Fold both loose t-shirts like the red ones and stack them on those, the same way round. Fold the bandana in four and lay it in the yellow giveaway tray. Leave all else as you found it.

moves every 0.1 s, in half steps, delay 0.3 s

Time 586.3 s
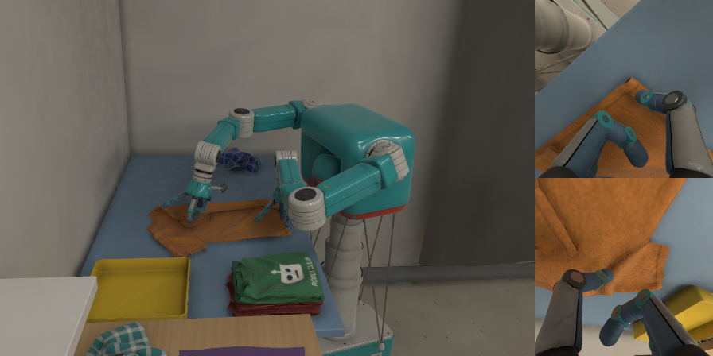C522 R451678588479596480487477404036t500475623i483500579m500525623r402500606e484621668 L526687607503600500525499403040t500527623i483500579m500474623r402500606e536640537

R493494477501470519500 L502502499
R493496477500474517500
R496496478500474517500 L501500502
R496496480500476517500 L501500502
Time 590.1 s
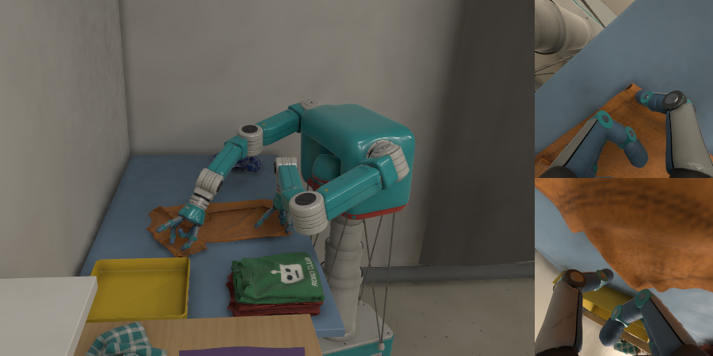C522 R443691567460577451576498436036t500475623i483500579m500525623r402500606e494635658 L526693607503600500525499403040t500527623i483500579m500474623r402500606e537644537

R502506499
R502500499
L500498500
R503500501500500500500
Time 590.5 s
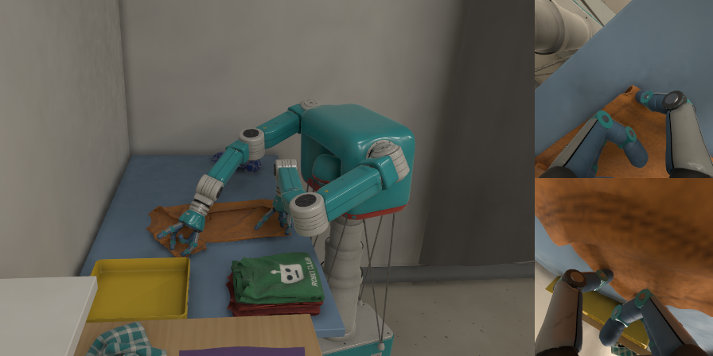C522 R443695567460577451576498436036t500475623i483500579m500525623r402500606e495637657 L526694607503600500525499403040t500527623i483500579m500474623r402500606e538644537

hold
hold
L502500499
L502502499
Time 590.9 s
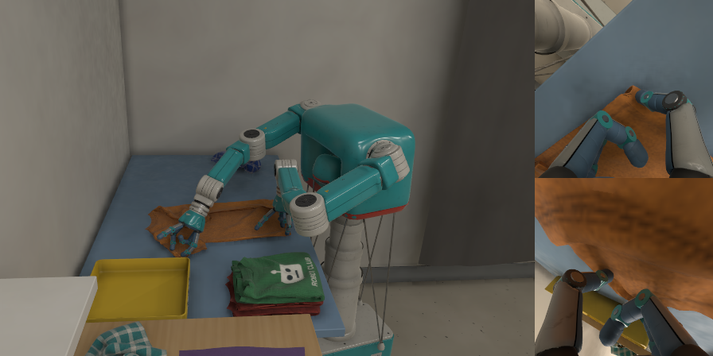C522 R443695567460577450577499436036t500475623i483500579m500524623r402500606e495637657 L526694607503600500525499403039t500527623i483500579m500474623r402500606e538645537

L500502500
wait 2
Lt500491500m500507501
Lt500489501
Lt500488501m500507501
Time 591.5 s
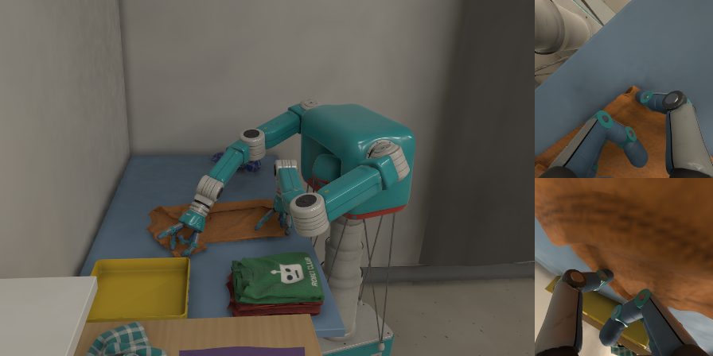C522 R443695567460577450577499436036t500475623i483500579m500524623r402500606e495637657 L526694608503600500525499403039t500527623i483500579m500474622r402500606e538645537

L502502499t500486498m500507500
Lt500486496m500508499
Lm500509499
Lm500509498
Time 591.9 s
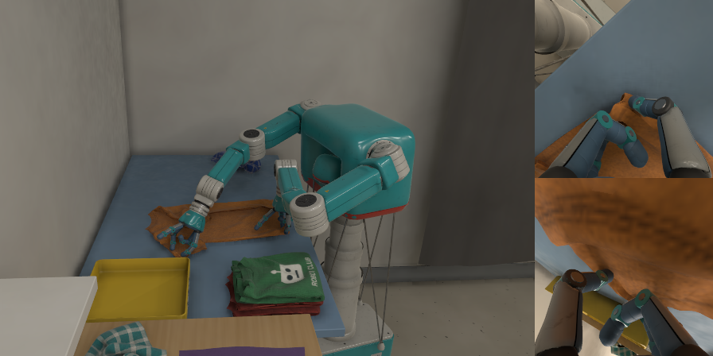C522 R443695567460577450577499436036t500475623i483500579m500524623r402500606e495637657 L526694607503600500525499403017t500512624i483500579m500482623r402500606e538645537

Lt500496498m500509498
Lt500495497m500510497
Lt500494496m500510496
hold
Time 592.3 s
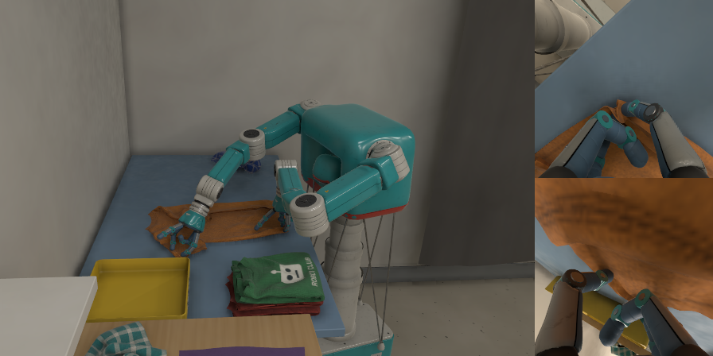C522 R443695567460577450577499436036t500475623i483500579m500524623r402500606e495637657 L526694608503600500525499403003t500505622i483500579m500489622r402500606e538645537

Lt500494496
hold
hold
Rt500509500m500492500
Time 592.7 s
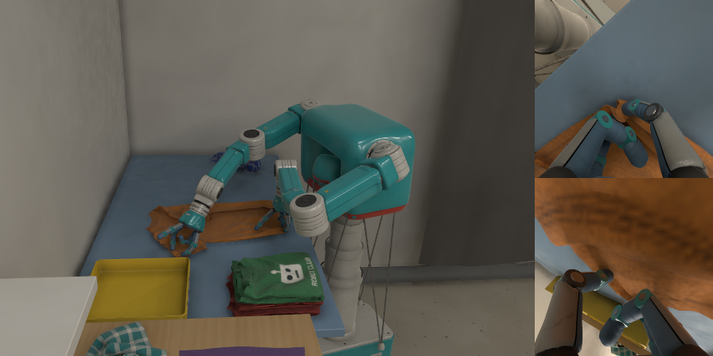C522 R443695567460577450577499436036t500475623i483500579m500524623r402500606e495637657 L526694608503600500525499403002t500506622i483500579m500491622r402500606e538645537

Rt500511501m500493501
Rt500511501m500493501
Rt500512499m500491499
Rt500513498m500490498
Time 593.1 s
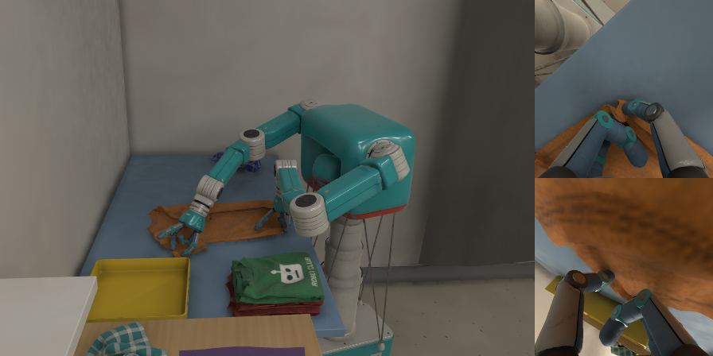C522 R443695567460577450577498436025t500482624i483500579m500520624r402500606e495637657 L526694608503600500525499403002t500506622i483500579m500491622r402500606e538645537

Rt500515495m500489497
Rt500508497m500489496
Rt500503498m500490496
Rt500502497
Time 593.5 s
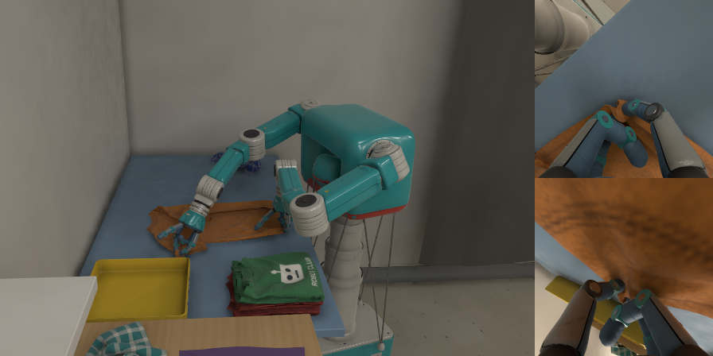C522 R443695567460577450577498436002t500496623i483500579m500511623r402500606e495637657 L526694608503600500525499403002t500506622i483500579m500491622r402500606e538645537

Rt500503497
Rt500504496
Rt500506496
R501498502t500507495
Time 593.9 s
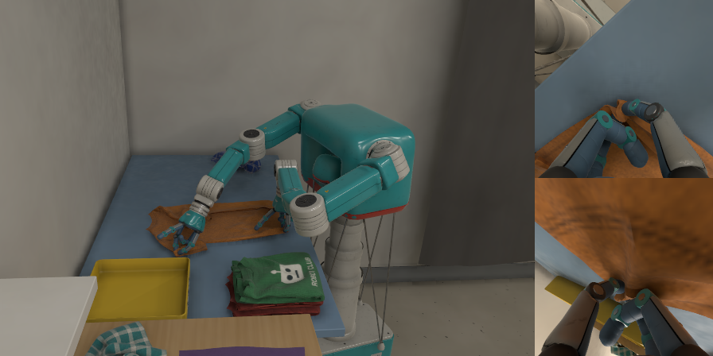C522 R443696567460577450577498436001t500494623i483500579m500508622r402500606e495637657 L526694608503600500525499403002t500506622i483500579m500491622r402500606e538645537

R499490503500502500500 L502498499497500499500
R499478503499502498500 L503494501496502500500
R498466505496504495500t500506496 L503492501496502500500
R498460511495508493500e474470521 L501488504496502500500
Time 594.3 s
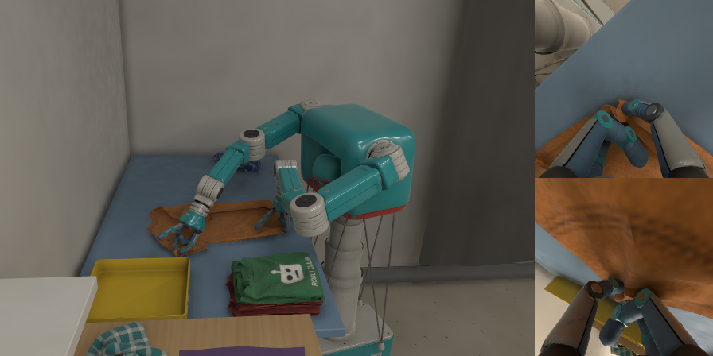C522 R443695568460577451576498435001t500494622i483500579m500508622r402500606e495637657 L526694607504600500525499403002t500506622i483500579m500491622r402500606e538645537

R498458516493510494500 L501488504493502498500
R496454519493510492500 L501486504491502499500
R495452526490512487500 L500486506489500498500e479480523
R493448533489516483500 L501486508487500499500e475470529
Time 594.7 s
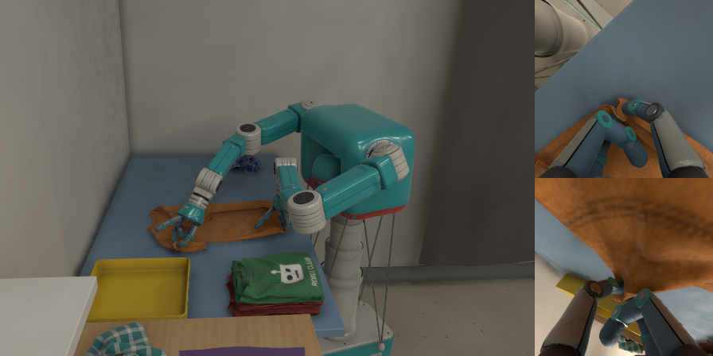C522 R442689569460577450573494432001t500494622i483500579m500508622r402500606e491633660 L526693608504600496524496403002t500506622i483500579m500491622r402500606e536643538

R491446544486520482500 L499488509484500498500e471458535
R491448553486524480500 L500490511482500498500e470452538
R488456558485524478500 L500490511480502497500e470452544
R488464558484524476500 L500490511480500497500e473454547
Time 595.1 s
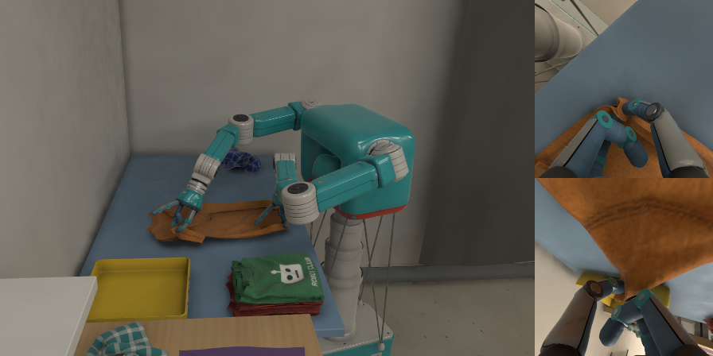C522 R440677576463577448562479425001t500494622i483500579m500508622r402500606e482625672 L526690609506599486523485404002t500506622i483500579m500491622r402500606e530636545

R491474553485522478500 L500490511482500498500e478458543
R492478550487520477500 L501490513484500498500e482466541
R492482546488518479500 L500492511486500497500e486474540
R491486542489516483500 L500494511488500496500e489478537
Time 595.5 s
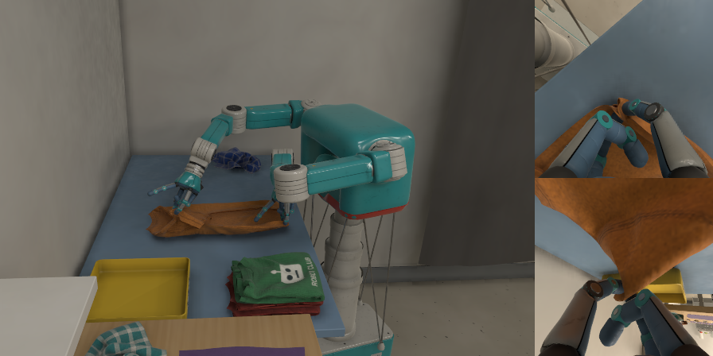C522 R438670587466577446545463419001t500494622i483500579m500508622r402500606e476622683 L526689611507596473523472407002t500506622i483500579m500491622r402500606e526629552

R493492537492514484500 L499496509488500496500e491480531
R495492530492512486500 L499494509490500497500e493480531
R498496516
hold
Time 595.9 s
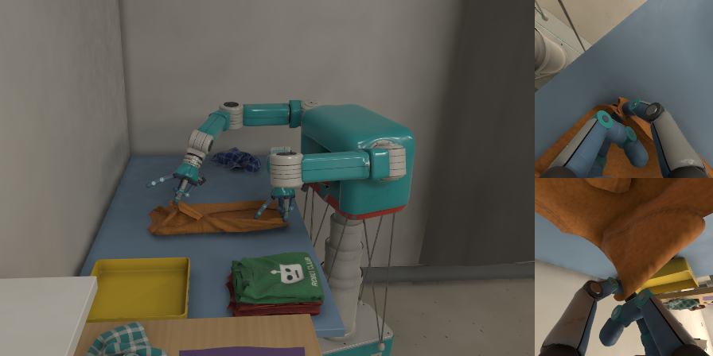C522 R436668598470577443526450418001t500494622i483500579m500508622r402500606e473621697 L525687613510592462521461410002t500506622i483500579m500491622r402500606e522621563

R502496499500500500500
hold
hold
hold
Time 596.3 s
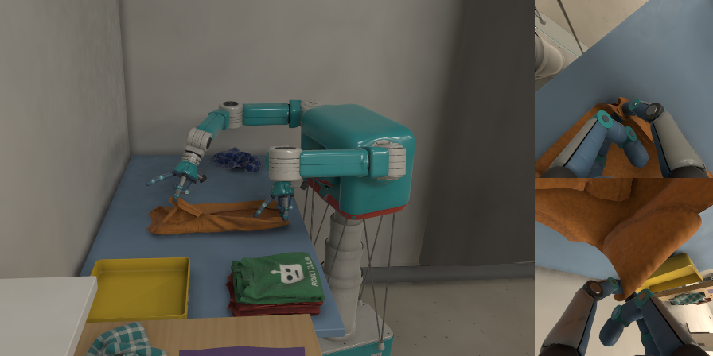C522 R435667600471577443522447418001t500494622i483500579m500508622r402500606e472622699 L525687613510591461521459411002t500506622i483500579m500491622r402500606e522620565

hold
R503496497 L502498499 B500500499
R504496494 L503498497 B500500496
R505498492500498500500 L503498497500498500500 B500500491
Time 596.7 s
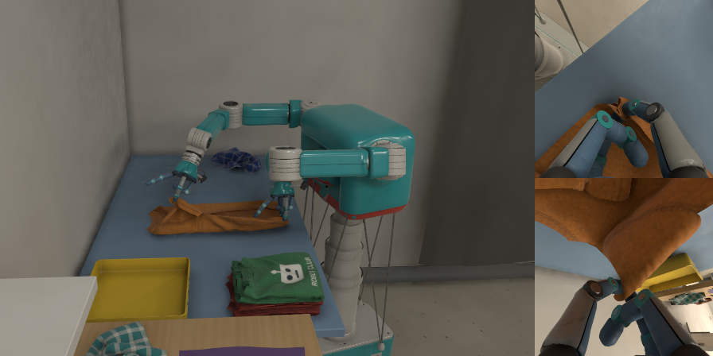C522 R435667600471577443522447418001t500494622i483500579m500508622r402500606e472622699 L525687613510591461521459411002t500506622i483500579m500491622r402500606e522620565

R505498492 L505498496 B500500486
R508496488500498500500 L506498498498496501500 B500499482
R508496482500496500500 L507498495498496501500 B500499480
R510498475498494501500 L507498491500496500500 B500498479
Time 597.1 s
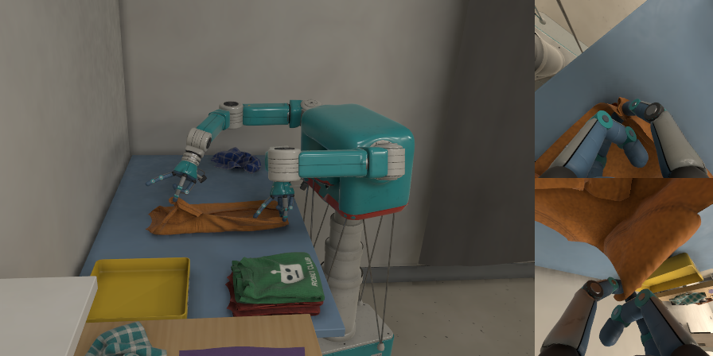C522 R435667600471577443522447418001t500494622i483500579m500508622r402500606e473622699 L525687613510591461521459411002t500506622i483500579m500491622r402500606e521620565

R512498470498494501500 L508498488500494500500 B500497479
R513498467501494502500 L510496487500492500500 B500496479
R513496467501492502500 L510496487500492500500 B500495481
R513496467500492500500 L509498490500492500500 B500494484
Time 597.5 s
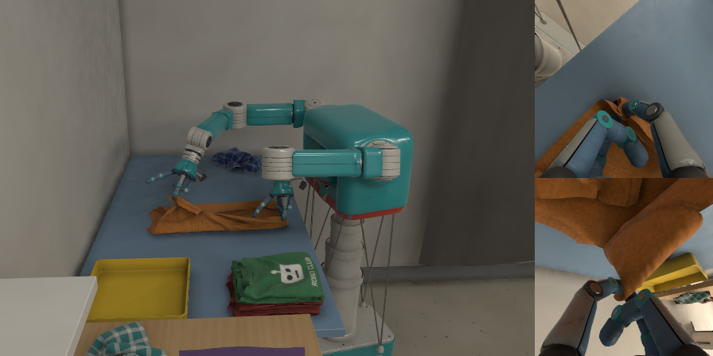C522 R434667604469576443519447418001t500494622i483500579m500508622r402500606e478623701 L524687615509591460518459411002t500506622i483500579m500491622r402500606e515620567

R514496469500494500500 L509498490500494500500 B500493487
R511496472500494500500 L507498491500494500500 B500493491
R508496477 L506498493 B499492495
R508496482500496500500e504496481 L507498495500496500500
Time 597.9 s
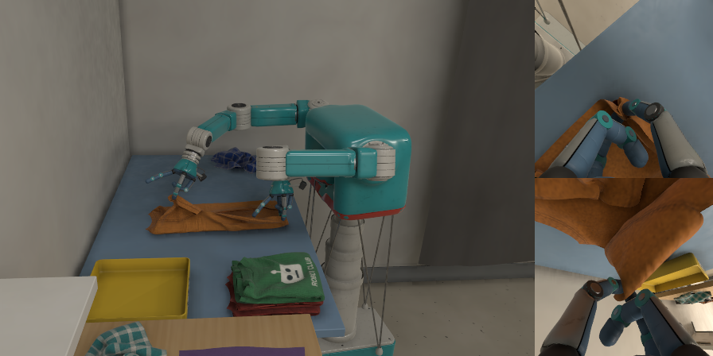C522 R434668603469576444520447417001t500494622i483500579m500508622r402500606e481624699 L524687614509591460519459411002t500506622i483500579m500491622r402500606e512620567

R508496486e503494486 L507496495
R503498492500498500500 L503496497500498500500
R503498497
L503498501
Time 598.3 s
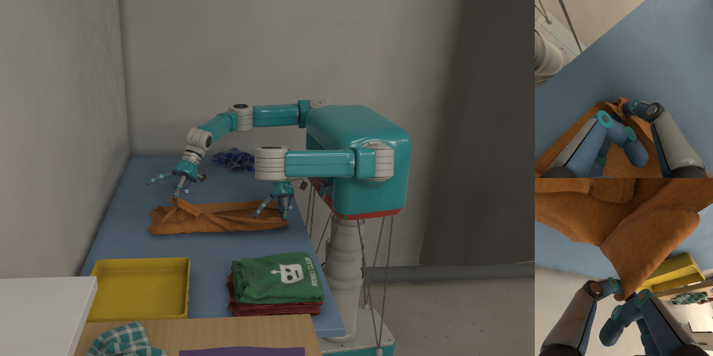C522 R435667601470576443522447418001t500494622i483500579m500508622r402500606e482623697 L525687614510591460520459411002t500506622i483500579m500491622r402500606e511620566

R502496499
R502498499
hold
hold
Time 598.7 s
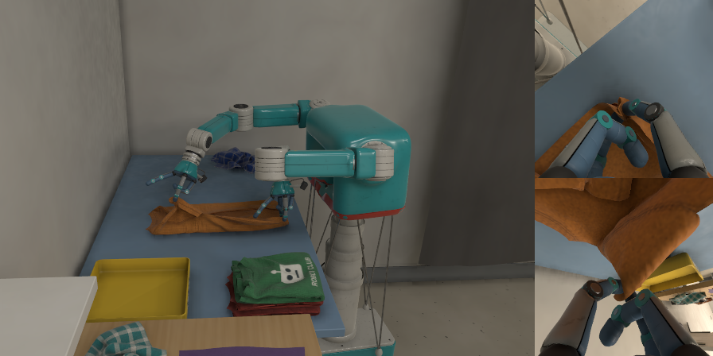C522 R435667600471576443522447418001t500494622i483500579m500508622r402500606e483623695 L525687613510591460521459411002t500506622i483500579m500491622r402500606e511620565

B500500500
hold
hold
hold
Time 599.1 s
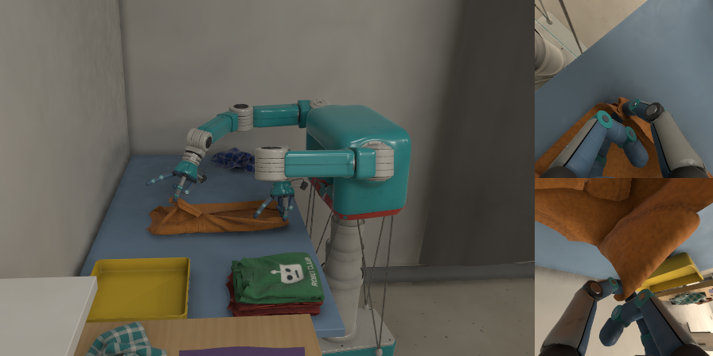C522 R435667599470576443522447418001t500494622i483500579m500508622r402500606e483623695 L525687613510591460521459411002t500506622i483500579m500491622r402500606e511620565

hold
hold
hold
hold
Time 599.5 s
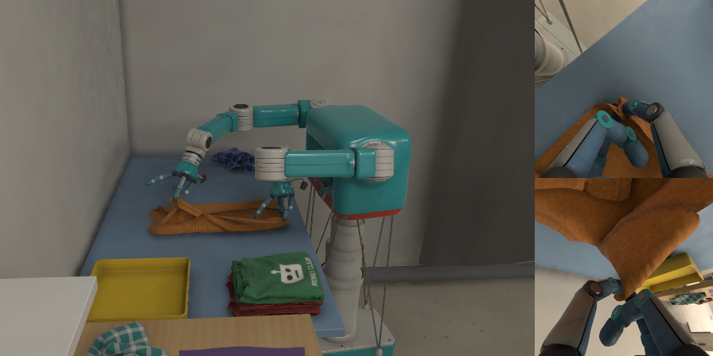C522 R435667600471576443522447418001t500494622i483500579m500508622r402500606e483623695 L525687613510591460521459411002t500506622i483500579m500491622r402500606e511620565

R499500513496504495500 L501498504496500500500
R496504527491508488500 L501498508490500497500
R494508539487512484500 L499498513486502497500e495492536
R493512542486514480500 L498498516484502498500e495486549
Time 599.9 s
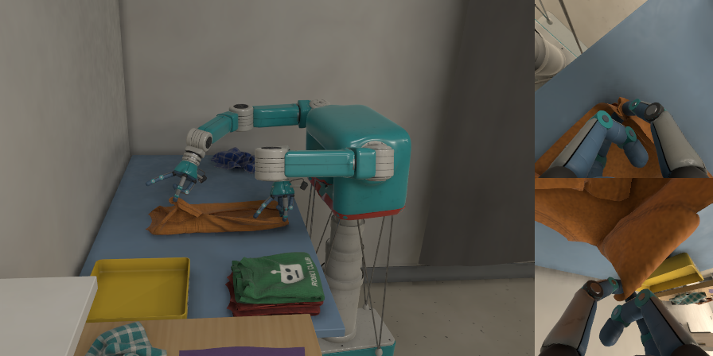C522 R435668600471576442520446418001t500494622i483500579m500508622r402500606e483623696 L525687613510591459521458412002t500506622i483500579m500491622r402500606e511620566

R494518545485516478500 L500500517483500496500e497480553
R493522548482516477500 L498500518483500496500e500476560
R490526547484516476500 L498500518483502496500
R491530544486516475500 L498502518483502496500
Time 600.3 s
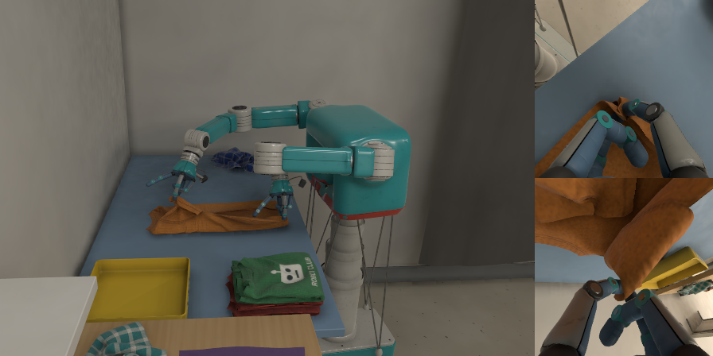C522 R434671609475574437503436423001t500494622i483500579m500508622r402500606e481628706 L525688616513585449519448417002t500506622i483500579m500491622r402500606e510618576

R492534540486516475500 L498504518485502495500
R492536535487516477500 L499504515488502496500
R495536530488514481500 L499506513489500498500
R496536523491510482500 L499508513490500497500
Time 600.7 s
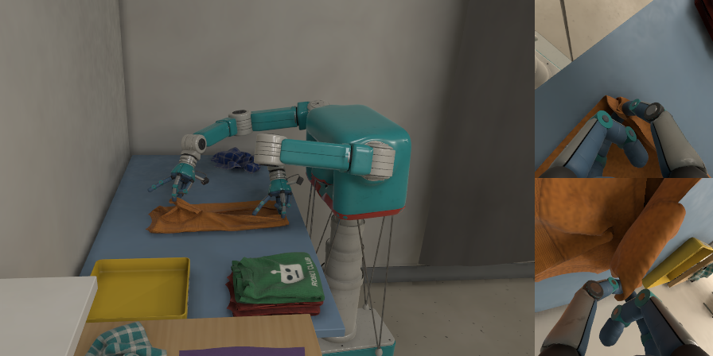C522 R432677618480571432485430431001t500494622i483500579m500508622r402500606e482634713 L524688619515579440516438423002t500506622i483500579m500491622r402500606e511617585

R496530519492508486500 L500506511492502497500
R497524514496506489500 L501504508495500498500e502520512
R499512509498504494500 L501502504497500499500e501518502
hold
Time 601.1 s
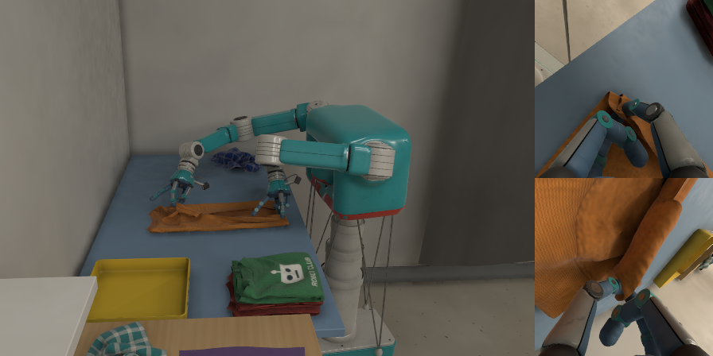C522 R431685624484568428468428439001t500494622i483500579m500508622r402500606e483641718 L523690622516573434514432428002t500506622i483500579m500491622r402500606e512620592

hold
hold
hold
hold
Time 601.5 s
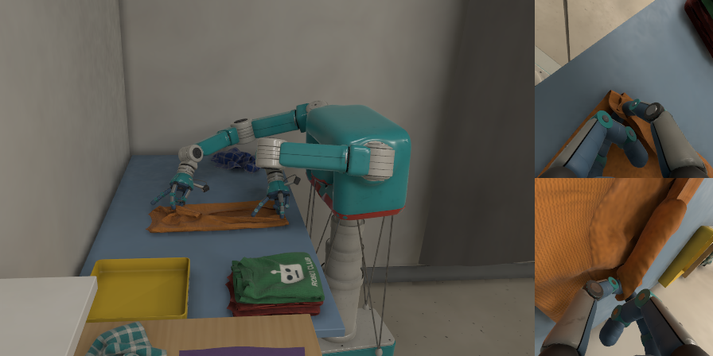C522 R430688625484567428464428441001t500494622i483500579m500508622r402500606e484644719 L523691623517572432513430429002t500506622i483500579m500491622r402500606e512623593

hold
hold
hold
hold
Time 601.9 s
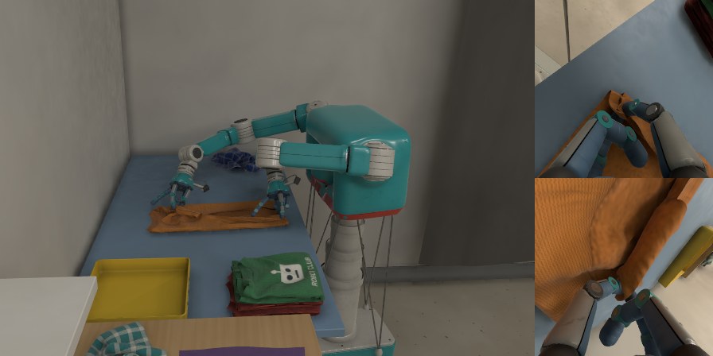C522 R430688625484567428464428441001t500494622i483500579m500508622r402500606e484644719 L523691623517572432513430429002t500506622i483500579m500491622r402500606e512623593

Lt500512502m500495501
hold
Lt500512501
Lt500512500
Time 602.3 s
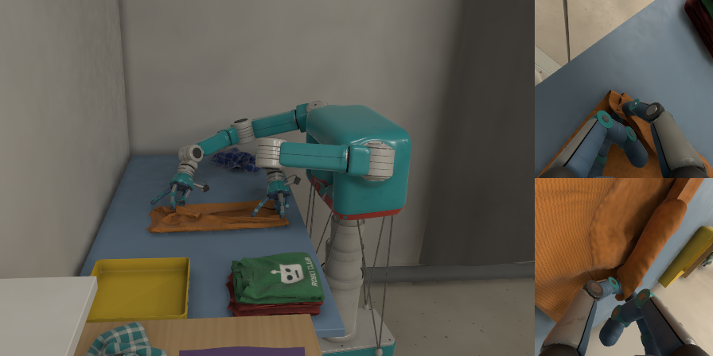C522 R430688625484567428464428441001t500494622i483500579m500508622r402500606e484644719 L523691623517572432513430429004t500508623i483500579m500491622r402500606e512622593

Lt500512500
Lt500510499
Lt500504498
Lt500500498
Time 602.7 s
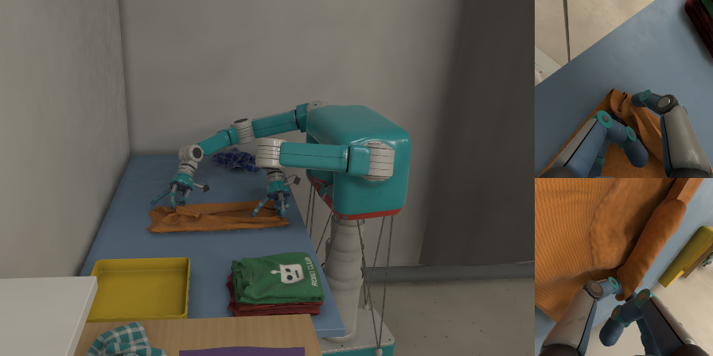C522 R430688625484567428464428441001t500494622i483500579m500508622r402500606e484644719 L523691623517572432513430429025t500525624i483500579m500487623r402500606e512622593

Lt500502500
hold
hold
Rt500488502m500507500
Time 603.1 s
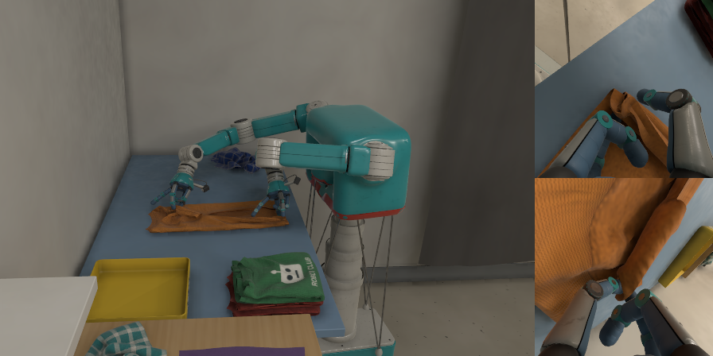C522 R430688625484567428464428441001t500494622i483500579m500508622r402500606e484644719 L523691623517572432513430429030t500530622i483500579m500486623r402500606e512622593

hold
Rt500488501m500507500
Rt500496499m500508500
Rt500500498m500508500
Rt500503497m500509501
Rt500502498m500511502
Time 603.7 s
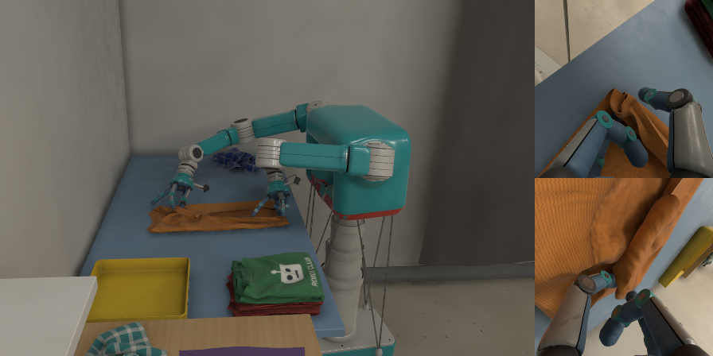C522 R430688625484567428464428441019t500482623i483500579m500514622r402500606e484644719 L523691623517572432513430429031t500531623i483500579m500486623r402500606e512623593

Rm500510501
hold
hold
hold
